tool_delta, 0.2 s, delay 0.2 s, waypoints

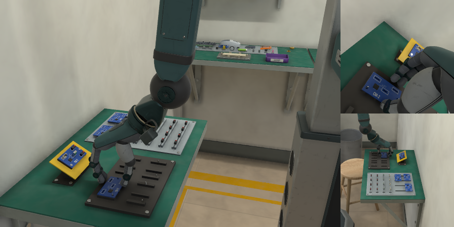R -121 403 563, -4 100 -7, -95 -2 31, 36, tips 15 22 124, 21 71 126, 4 74 125. Base. Camera 427, 0 41 91, 100 0 0

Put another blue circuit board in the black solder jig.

R502501467500500500501t500500501i500500499m500499501 B500500500
